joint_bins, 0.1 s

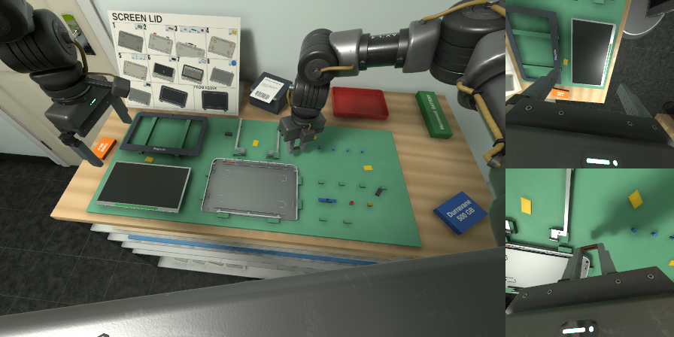R joints 91 24 -109 95 -72 -1 -30, 527 -190 65, 0 0 -100, 20 -98 0, 29. L joints 123 33 -123 117 -65 19 -120, 477 249 234, 0 0 -100, -94 34 0, 110. Torso joints 804. Base. Head -7 58. Camera 119 -9 626, 53 -7 -85, -13 -99 0

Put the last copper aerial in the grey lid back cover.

125 123 130 131 127 124 156 56 128 128 128 128 128 128 128 255 128 128 128 128 128 128
